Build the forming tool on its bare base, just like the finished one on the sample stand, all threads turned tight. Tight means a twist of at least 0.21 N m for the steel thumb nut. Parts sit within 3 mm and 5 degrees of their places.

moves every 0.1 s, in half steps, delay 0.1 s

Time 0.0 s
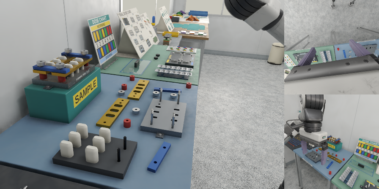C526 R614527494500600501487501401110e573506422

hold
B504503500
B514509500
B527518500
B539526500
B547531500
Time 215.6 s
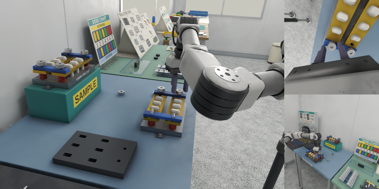C526 R538588445500600500407500463038e543548355

R491442511500466500500e507418508
R483460520500438500500e505420515
R478488528500416500500e499444521
R474508531500406500500
R474514531500404500500
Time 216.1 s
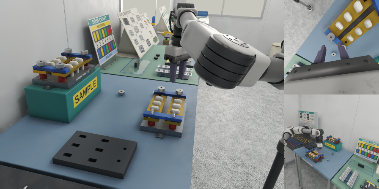C526 R535579449500600500436500423038e543533359

R475516533502404499500e486490528
R474518531502404499500e486494528
R474518531500402500500
R474516531500402500500
R475516533500404500500
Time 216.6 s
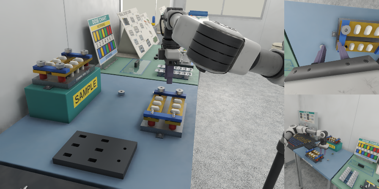C526 R528584458500600500518500402038e540528367

R475518533500404500500
R474516531501402502500
R476516531501404502500e489496531
R476518531500406500500e487502532
R478524528500414500500
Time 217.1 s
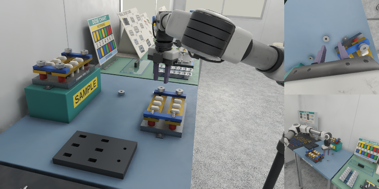C526 R521588466500600501587501450038e538523376

R483536520500436500500
R492546513503462501500
R497542505
R501528502500496500500
R500514500
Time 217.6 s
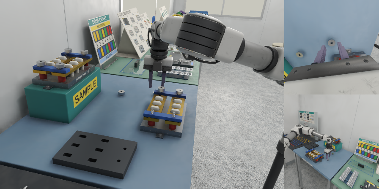C526 R518597470500600502599501489038e535525381

R500504500
hold
hold
hold
R500516500
R500530500
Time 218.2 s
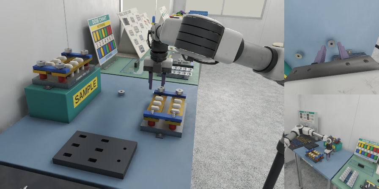C526 R518599470500600501599500489038e535526381

R500534500500502500500
R500528500500502500462
R500516500
hold
R499502498
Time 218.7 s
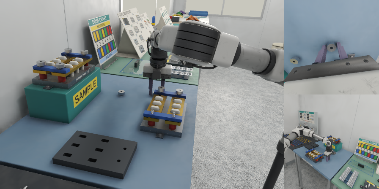C526 R518605470500600501599500488028e534530382

hold
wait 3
R500486500
R500466500500498500500
R499434496500494500500
R501414489500484500500e513474483
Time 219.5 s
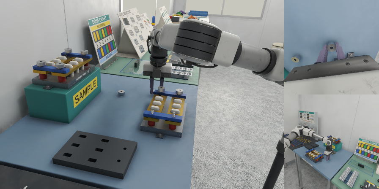C526 R518602470500600501599500488026e534528381

R505418471500458500500e519480467
R507438451500430500500e520496451
R509458438500412500500e525498441
R510472434499404498500e530494442
R512480433497400499500e529504440
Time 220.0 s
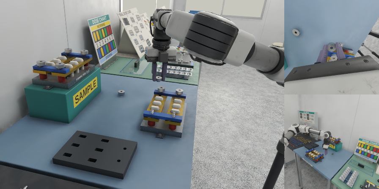C526 R520585461499600502594500533026e539524371

R511480431497400499500e536494442
R511480431500400500500e538496443
R511480431500400500500e540498443
R512482433500400500500e547488445
R510482434498400501500e544498448
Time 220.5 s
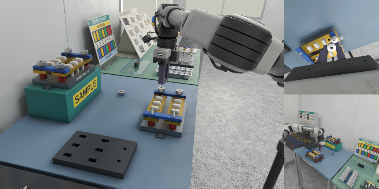C526 R523579443499600501532499595026e549523355

R510480434498400501500e547496451
R509480432499400498500e556484452
R511480431499400498500e554494453
R512480433500400500500e555498455
R512480433500402500500e560492457
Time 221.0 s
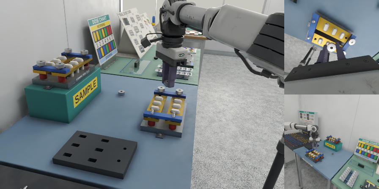C526 R525574425500600500446500584026e563521342

R511480431497402499500e557498461
R512484433498402501500e558498466
R509496438500408500500
R508518453500430500500
R507540468499452498500
